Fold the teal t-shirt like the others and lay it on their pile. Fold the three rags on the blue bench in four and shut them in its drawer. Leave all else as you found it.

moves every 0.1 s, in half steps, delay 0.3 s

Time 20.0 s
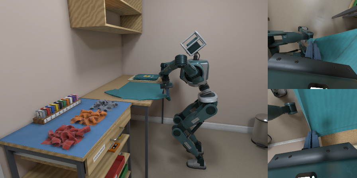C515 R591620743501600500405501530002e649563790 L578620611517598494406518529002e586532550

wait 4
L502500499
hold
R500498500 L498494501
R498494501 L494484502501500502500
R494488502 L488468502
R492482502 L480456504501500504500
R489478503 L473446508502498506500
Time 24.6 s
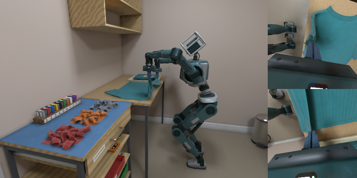C515 R572606749501600500405501530002e637557786 L534582625500600500404500529002e580521566

R519500494 L519500494 B510500500
R521500494 L521500494 B511500500
R523500493 L523500493 B512500500
R525500492 L524500491 B513500500
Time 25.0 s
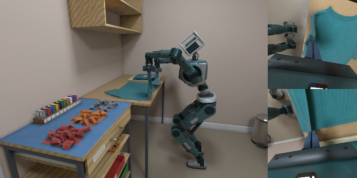C515 R572606749501600500405500530002e636557788 L534582625500600500404500529002e578521565

R527498492 L526500490 B514500500
R529500491 L526498490 B515500500
R531500491 L529498491 B516500500
R531500491 L531500491 B516500500
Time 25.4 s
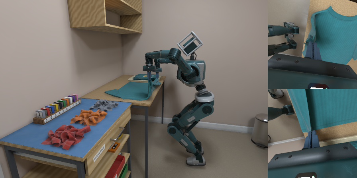C515 R572606749501600500405500530002e634558790 L534582625500600500404500529002e576521563

R531500491 L533502490 B517500500
R533500490 L534500488 B517500500
R533500490 L532500488 B517500500
R533500490 L533500490 B517500500
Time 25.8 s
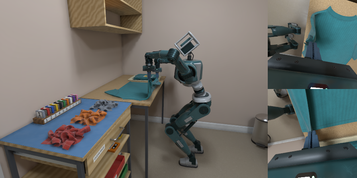C515 R572606749501600500405500530002e632558793 L534582625500600500404500529002e573522561

R533498490 L533500490 B517500500
R533500490e521492502 L533500490 B517500500
R532500488e522496504 L532500488 B517500499
R530500489e520498502 L530500489 B517500499
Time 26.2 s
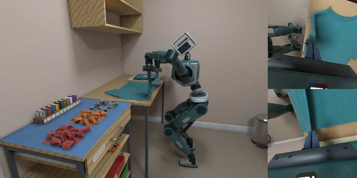C515 R572606749501600501405500530002e629559796 L534582625500600500404500529002e570524559

R529500491e518504503 L531500491 B516500500
R529498491 L529500491 B515500500
R529500491 L529498491498498501500 B514500500
R525500492 L527500492 B514500500
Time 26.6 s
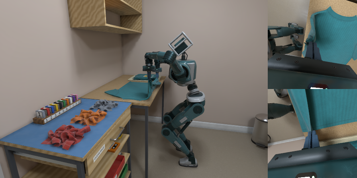C515 R572606749501600500405500530002e627558799 L534582625500600500404500530002e566526557

R523500493 L523500493500500500500 B513500500
R521500494 L520500492 B512500500
R521500494 L520500492 B510500500
R517498495 L519500494 B509500500
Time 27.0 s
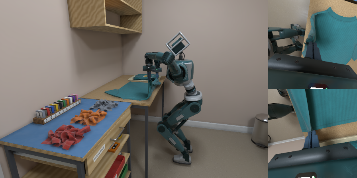C515 R572606749501600501405500530002e625559801 L534582625500600500404500529002e563528556

R515498495500498500500 L515500495 B508500500
R511500496 L511500496 B507500500
R510500497 L510500497 B505500500
R508500498 B503500500
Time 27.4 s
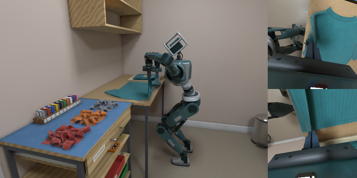C515 R572606749501600501405501530002e623560803 L534582625500600500404500529002e560530555

L504500499 B502500500
hold
R500500500
hold
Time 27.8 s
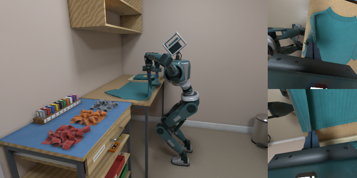C515 R572606749501600501404501529002e622560803 L534582625500600500404500529002e559531555

hold
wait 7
R494500502499500498500 L490502503499500498500
R490502503498500494500 L479506506498500494500
R483504505497500490500 L464512511497500490500
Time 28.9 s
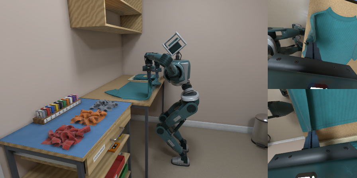C515 R572606749501600501404501529002e622560803 L534582625500600500404500529002e559531555

R480506508496500489500 L454516514496500489500
R476508510496500487500 L446520516496500487500
R475510508495500485500 L445524517496500487500
R475510508495500485500 L445526519496500487500
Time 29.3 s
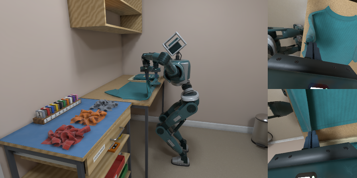C515 R569606750506600499405506529002e620560803 L528584627506600498405506529002e556528558

R475510508493500485500 L447528518495500485500
R477510507493500485500 L449532518495500485500
R479512506495500485500 L450534515495500485500
R481514506495500485500 L454536514497500484500
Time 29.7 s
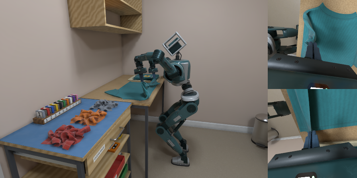C515 R565608751515599496406516529002e613560803 L518588629515599495406516529002e547524568

R481514506495500485500 L457538515495500485500
R483514505495500485500 L459542515495500485500
R483516505495498485500 L459546515495500485500
R485518507495500485500 L462548512495500485500
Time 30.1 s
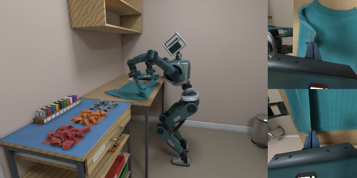C515 R559611753528596491409529528002e606560802 L507597633528596492409529528002e536524579

R485520507495500483500 L464550513495500485500e453554539
R487518504495500485500 L468550512496500487500e458558534
R488516502496500487500 L471548509496500489500
R492514502497500490500 L479536506497500490500
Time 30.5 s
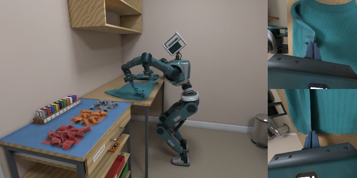C515 R556614754539591488413540527002e600562800 L498606636539591488413541527002e526530590

R497510503498500492500 L487526504498500492500
R498506501 L494514502
hold
R500500500 L500500500
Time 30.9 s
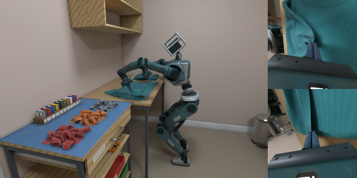C515 R554617755547587486417549526002e594564798 L493615637547587486417549526002e519540597

hold
hold
hold
hold
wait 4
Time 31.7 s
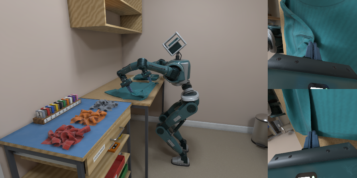C515 R554618755547587485417550526002e594564798 L492617637547587485417550526002e518542599

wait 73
R500506500 L500502500
R500512500 L500504500
R500510500 L500504500
hold
hold
hold
R500500500500500500510 L502502499500500500510
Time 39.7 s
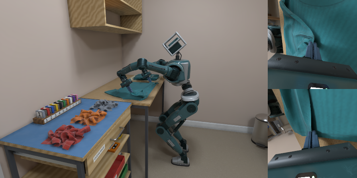C515 R554619755547587485417550525002e594565798 L492617637547587485417550526002e518542599

R500500500500500500514 L502504499500500500514
R502498499 L502504499
R502494499500500500512 L502502499500500500513
R498488501501500504500 L498496501501500504500
R494482502503500510505 L490490503503500510509
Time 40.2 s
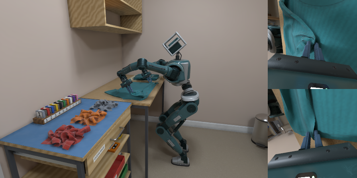C515 R554619755547587485417550526016e594565798 L493618637547587486417549526016e518542598

R488476502505500517500e511478503 L477476507505500517500
R484472501507500523500 L467462510507500523500
R487478500508500527500 L469460509508500527500
R498490499509500529500 L476466510509500529504
